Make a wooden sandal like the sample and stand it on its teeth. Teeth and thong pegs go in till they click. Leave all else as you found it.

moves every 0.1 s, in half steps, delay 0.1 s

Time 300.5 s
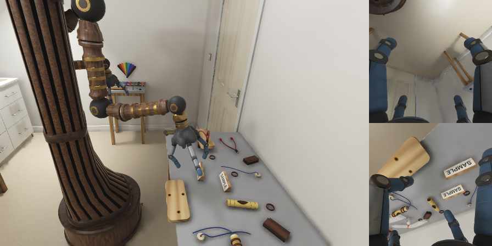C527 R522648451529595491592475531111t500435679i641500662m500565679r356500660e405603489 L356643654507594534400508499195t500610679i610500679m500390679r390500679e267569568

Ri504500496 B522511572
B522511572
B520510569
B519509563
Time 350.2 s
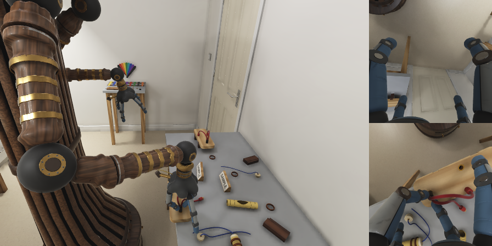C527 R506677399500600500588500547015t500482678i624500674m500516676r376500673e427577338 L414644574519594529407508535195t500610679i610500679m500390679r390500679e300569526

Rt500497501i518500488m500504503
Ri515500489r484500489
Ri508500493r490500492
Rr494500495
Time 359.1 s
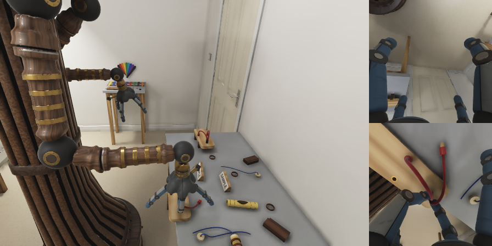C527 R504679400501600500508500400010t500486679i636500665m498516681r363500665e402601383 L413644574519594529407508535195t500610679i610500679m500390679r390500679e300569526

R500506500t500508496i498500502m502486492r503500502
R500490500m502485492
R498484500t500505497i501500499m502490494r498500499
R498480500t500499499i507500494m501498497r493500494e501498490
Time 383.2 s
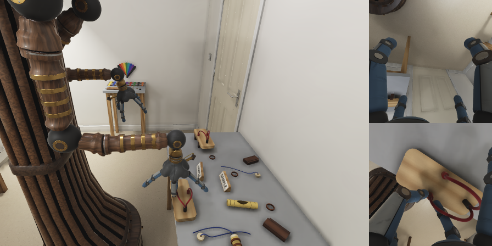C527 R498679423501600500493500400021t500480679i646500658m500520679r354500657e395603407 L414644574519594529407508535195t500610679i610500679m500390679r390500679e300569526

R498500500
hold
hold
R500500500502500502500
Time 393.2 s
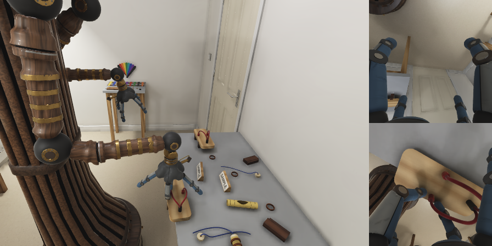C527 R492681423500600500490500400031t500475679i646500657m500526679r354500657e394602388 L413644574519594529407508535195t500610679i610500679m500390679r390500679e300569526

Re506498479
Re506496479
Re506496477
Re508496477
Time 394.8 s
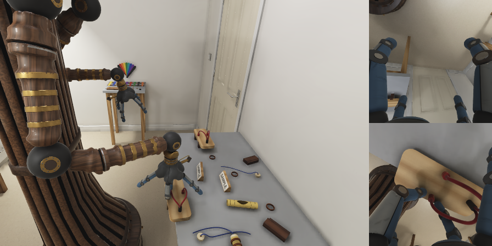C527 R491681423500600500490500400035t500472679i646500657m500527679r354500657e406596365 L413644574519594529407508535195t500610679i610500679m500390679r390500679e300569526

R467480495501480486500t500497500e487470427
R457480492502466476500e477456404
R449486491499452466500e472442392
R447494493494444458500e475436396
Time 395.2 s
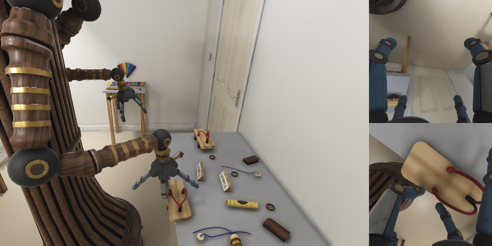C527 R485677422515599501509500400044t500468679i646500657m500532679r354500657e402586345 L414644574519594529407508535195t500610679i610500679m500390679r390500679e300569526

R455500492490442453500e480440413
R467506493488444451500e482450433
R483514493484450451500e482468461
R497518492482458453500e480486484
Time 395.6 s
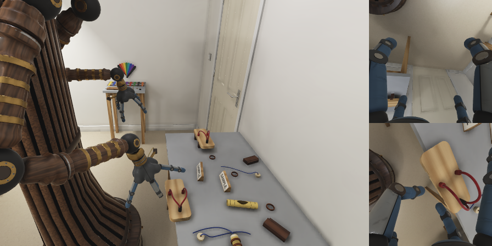C527 R477677420548588506548480414044t500468679i646500657m500532679r353500657e398576331 L413644574519594529407508535195t500610679i610500679m500390679r390500679e300569526

R501520492478462454500e478498498
R503518494476466454500e477508510
R504518496474470456500e497512514
R503520494472472454500e510518521
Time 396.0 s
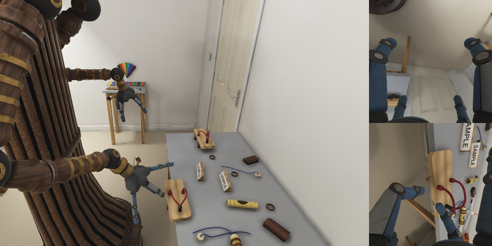C527 R478681419573568510557448436044t500468679i646500657m500532679r353500657e395577331 L413644574519594529407508535195t500610679i610500679m500390679r390500679e300569526

R505522491467474451500e511524531
R507524493463476447500e514534545
R507524493459478443500e519544561
R508522495457484446500e521550574
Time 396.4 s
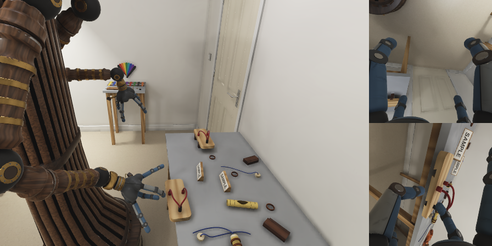C527 R480685417591538513540415465044t500468679i646500657m500532679r353500657e398584341 L413644574519594529407508535195t500610679i610500679m500390679r390500679e300569526

R506520495459490449500
R506518495466494455500
R506514497473498466500
R504508498482500480500
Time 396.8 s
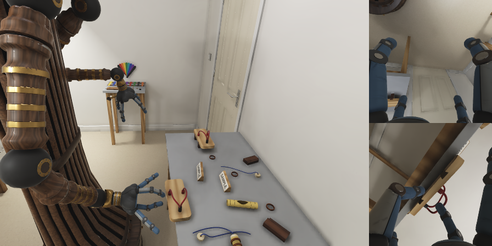C527 R482688416599506514507400494044t500468679i646500657m500532679r353500657e401594359 L413644574519594529407508535195t500610679i610500679m500390679r390500679e300569526

R502504498491500491500
R500502498
hold
hold
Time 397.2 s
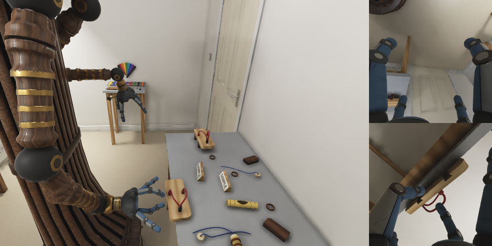C527 R482689416599500514500400500044t500468679i646500657m500532679r353500657e402595362 L413644574519594529407508535195t500610679i610500679m500390679r390500679e300569526

hold
hold
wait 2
R508500501500498500500
R516498501500496500500
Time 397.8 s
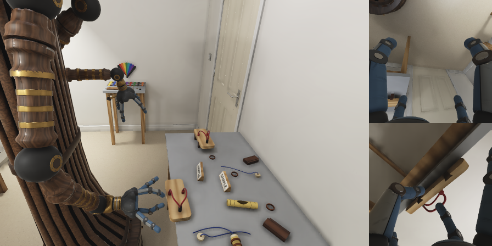C527 R482689416599501514501400500044t500468679i646500657m500532679r353500657e402595362 L413644574519594529407508535195t500610679i610500679m500390679r390500679e300569526

R524498500500494498500
R532498501500494498500
R530498503
R524498504
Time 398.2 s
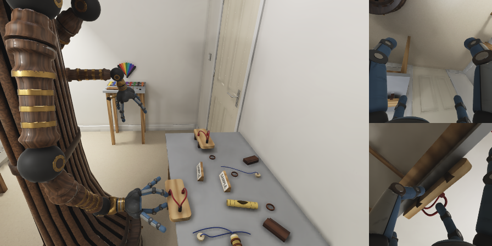C527 R488688416598500518500400500044t500468679i646500657m500532679r353500657e405595362 L413644574519594529407508535195t500610679i610500679m500390679r390500679e300569526

R518500504
R512500503
hold
hold
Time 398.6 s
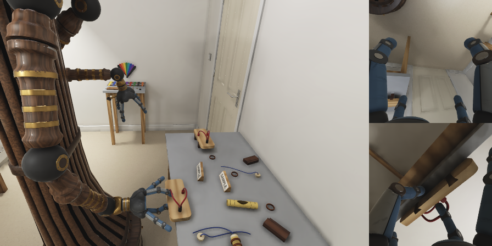C527 R492688417598500518500400500044t500468679i646500657m500532679r353500657e406595363 L413644574519594529407508535195t500610679i610500679m500390679r390500679e300569526

Rt500504500m500497500
Rt500506500m500495500
Rt500506500m500494500
Rt500506500m500494500
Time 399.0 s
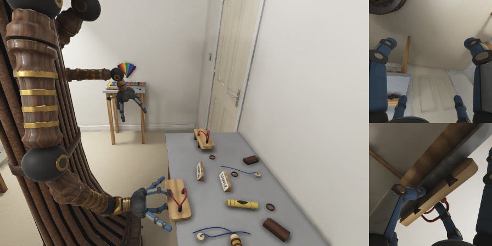C527 R492688417598500518500400500034t500474679i646500657m500528679r353500657e406595363 L413644574519594529407508535195t500610679i610500679m500390679r390500679e300569526

Rt500506500m500494500
Rt500506500m500494500
Rt500506500m500494500
Rt500506499m500494499
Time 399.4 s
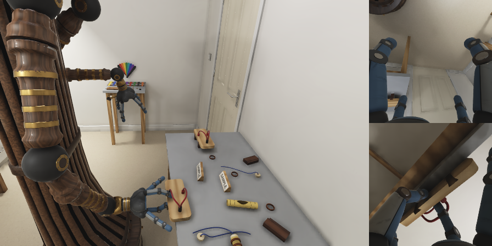C527 R492688417598500518500400500020t500481680i646500657m500521680r353500657e406595362 L413644574519594529407508535195t500610679i610500679m500390679r390500679e300569526

Rt500500499m500494499
Rt500502499m500497499r501500501
Rt500512494i496500503m500486492r504500504
Rt500522488i493500506m500474483r507500506
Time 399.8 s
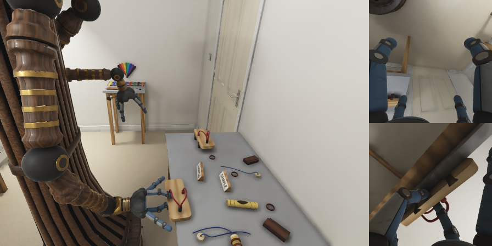C527 R492688417598500518500400500015t500482679i645500658m500517679r354500658e406595363 L413644574519594529407508535195t500610679i610500679m500390679r390500679e300569526

Rt500526483i492500506m500466476r507500506
Ri492500506m500466476r508500506
Ri492500506r508500506
Ri492500505r508500506
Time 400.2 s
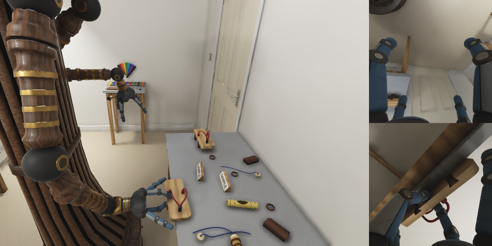C527 R492688417598500518500400500013t500484678i635500666m500517679r364500666e406595363 L413644574519594529407508535195t500610679i610500679m500390679r390500679e300569526

Ri492500505r508500505
Ri492500505r508500505
R500492500i492500505r508500505
R500482500i492500505m500466475r508500504
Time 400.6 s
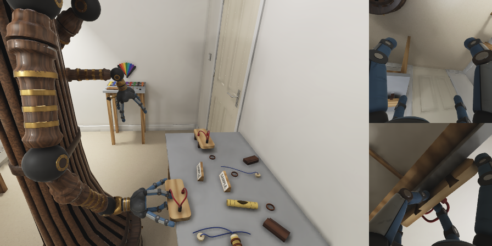C527 R492688417598500518500400500013t500484678i628500671m500517679r374500672e406595362 L413644574519594529407508535195t500610679i610500679m500390679r390500679e300569526

R500468498500500502500
R502458500501500506500i491500505r504500502
R508458499498500518500r505500502
R514460501495500529500
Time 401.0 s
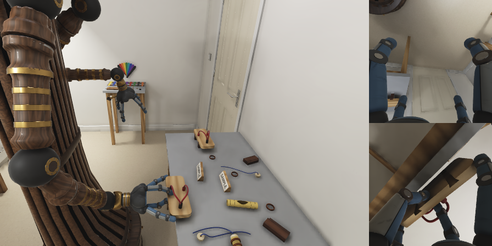C527 R493680417598508517508400501013t500484678i627500671m500517679r379500675e404589350 L413644574519594529407508535195t500610679i610500679m500390679r390500679e300569526

R520464500493500539500
R522468502492500547500
R521470506492500545500e460466453
R519474506495498539500e454482478
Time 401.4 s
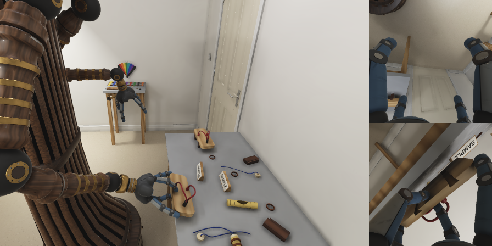C527 R497675417590540515540409507013t500484678i627500671m500517678r379500675e397580335 L413644574519594529407508535195t500610679i610500679m500390679r390500679e300569526

R518476504497500532500e469490489
R516478503495500531500e509488483
R516480503495500531500e548480474
R518482502495500533500
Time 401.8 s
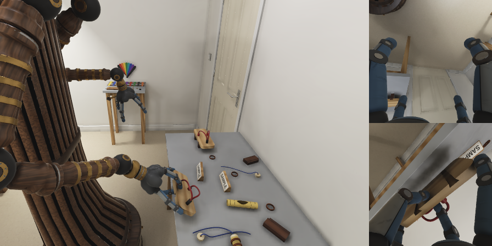C527 R501671418577562513561421509013t500484678i627500671m500517679r379500675e399576331 L413644574519594529407508535195t500610679i610500679m500390679r390500679e300569526

R520482502493502535500
R520482502493502537500e591474484
R520478504493502539500e592476492
R522476504492502541500e567494508
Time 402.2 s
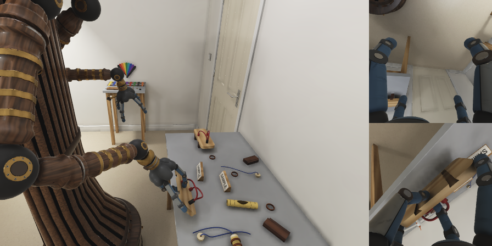C527 R505667418557581509580442512013t500484678i627500671m500517679r379500675e417571327 L414644574519594529407508535195t500610679i610500679m500390679r390500679e300569526

R524480504490502545500e545520534
R529480505490504549500e533542559
R533488505490504549500e535554581
R537504505492502549500e541556597
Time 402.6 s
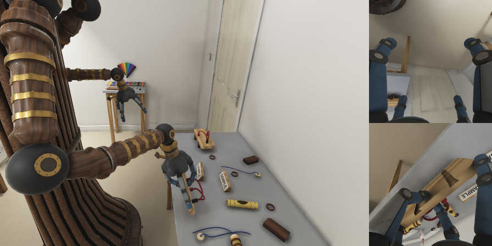C527 R510664419525597502596475514013t500484678i627500671m500517679r379500675e427578339 L413644574519594529407508535195t500610679i610500679m500390679r390500679e300569526

R533512505494502541500e541548595
R522512504494502527500e521540582
R512508501495500516500e491546583
R502504500e481534560
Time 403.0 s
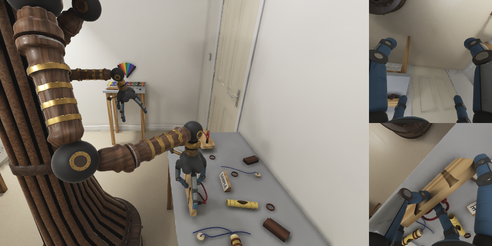C527 R516666420501600500599499515013t500484678i627500671m500517679r379500675e431588359 L414644574519594529407508535195t500610679i610500679m500390679r390500679e300569526

R498502500498502500500e488514525
hold
hold
hold
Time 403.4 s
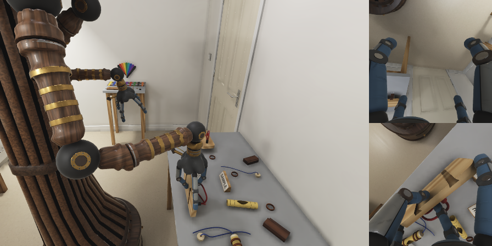C527 R515667420500600499599500514013t500484678i627500671m500517679r379500675e430590362 L413644574519594529407508535195t500610679i610500679m500390679r390500679e300569526

R498508500502500498500e486506505
R496516500504498496500e475512512
R496516498504498496500e475514516
R498512498t500518489i494500503m501473482e482512518
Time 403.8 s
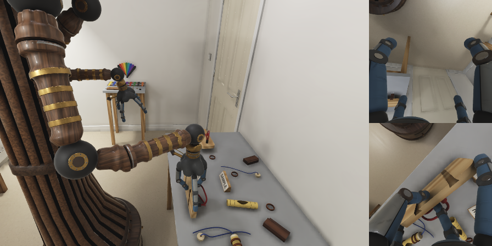C527 R515670420502600501599498515013t500484678i627500671m500517679r379500675e426592364 L414644574519594529407508535195t500610679i610500679m500390679r390500679e300569526

Rt500506497i498500501m500490495r501500501e491508513
Rt500499500i500500501m500501500r501500500
Rt500499500i499500500m500501500r501500500
Rt500498500i499500500m500501500
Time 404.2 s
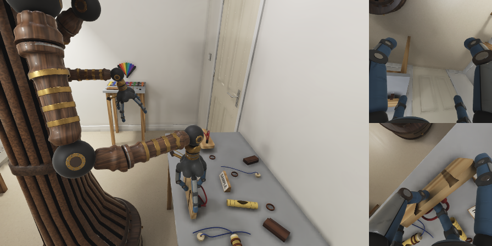C527 R515670420503600501599497515017t500482679i629500671m500519679r379500674e424593366 L413644574519594529407508535195t500610679i610500679m500390679r390500679e300569526

Rt500498499i502500499m500502499
Rt500495499i502500499m500505499r498500499
Rt500489500i508500494m500511500r487500493
Rt500490501i509500493r484500490
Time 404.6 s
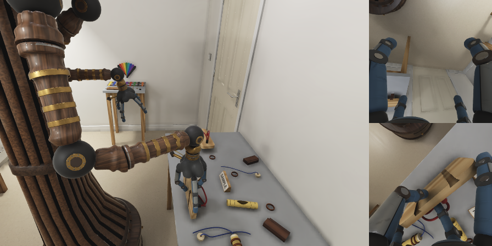C527 R515671420503600501599497515029t500476678i632500669m500524678r374500672e424593366 L414644574519594529407508535195t500610679i610500679m500390679r390500679e300569526

Ri512500491r485500490
Ri509500493r488500491
Rr492500494
Ri502500498r495500496
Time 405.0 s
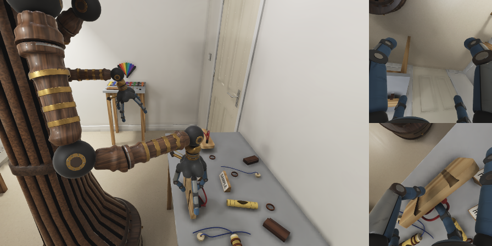C527 R515671420503600501599497515041t500470679i644500659m500530679r357500660e424593366 L414644574519594529407508535195t500610679i610500679m500390679r390500679e300569526

hold
Ri502500498r498500498
hold
hold
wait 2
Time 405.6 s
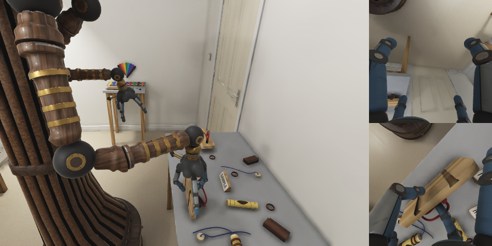C527 R515671420503600501599497515041t500470679i644500660m500531679r354500657e424593366 L414644574519594529407508535195t500610679i610500679m500390679r390500679e300569526

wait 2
R496484498
R496468498500500498500
R498448500501500494500
R498430500501500488500e484494477
